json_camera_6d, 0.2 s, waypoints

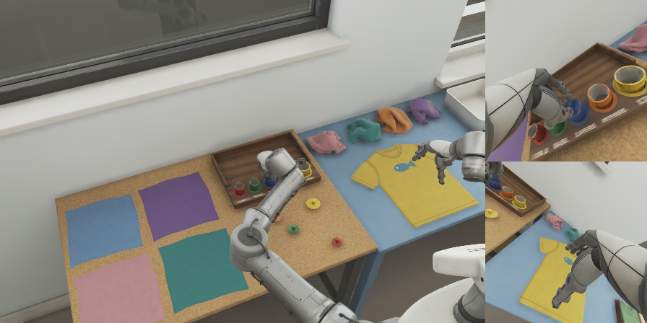R 628 26 1513, 1 69 73, -38 -67 64, 104, tips 9 -10 133, 25 112 135, 7 113 135, -11 113 131. L 102 46 1677, 3 62 78, 38 72 -59, 1, tips 17 -40 133, 27 -66 136, 4 -49 132, -11 -47 60. Base. Camera 1338, -2 -68 -73
{"right": {"position": [0.628, 0.026, 1.513], "rotation": [-0.926, 0.285, -0.249, -0.378, -0.670, 0.639], "gripper": 0.104, "thumb": [0.009, -0.010, 0.133], "index": [0.025, 0.112, 0.135], "middle": [0.007, 0.113, 0.135], "ring": [-0.011, 0.113, 0.131]}, "left": {"position": [0.102, 0.046, 1.677], "rotation": [0.924, -0.314, 0.218, 0.381, 0.716, -0.586], "gripper": 0.001, "thumb": [0.017, -0.040, 0.133], "index": [0.027, -0.066, 0.136], "middle": [0.004, -0.049, 0.132], "ring": [-0.011, -0.047, 0.060]}, "base": [0.000, 0.000, 0.000]}

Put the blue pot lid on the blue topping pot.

{"right": {"position": [0.628, 0.026, 1.513], "rotation": [-0.926, 0.285, -0.248, -0.378, -0.671, 0.638], "gripper": 0.104, "thumb": [0.009, -0.010, 0.133], "index": [0.025, 0.112, 0.135], "middle": [0.007, 0.113, 0.135], "ring": [-0.011, 0.113, 0.131]}, "left": {"position": [0.102, 0.049, 1.679], "rotation": [0.924, -0.313, 0.219, 0.381, 0.715, -0.586], "gripper": 0.026, "thumb": [0.015, -0.025, 0.134], "index": [0.026, -0.074, 0.135], "middle": [0.004, -0.069, 0.135], "ring": [-0.011, -0.044, 0.067]}, "base": [0.000, 0.000, 0.000]}
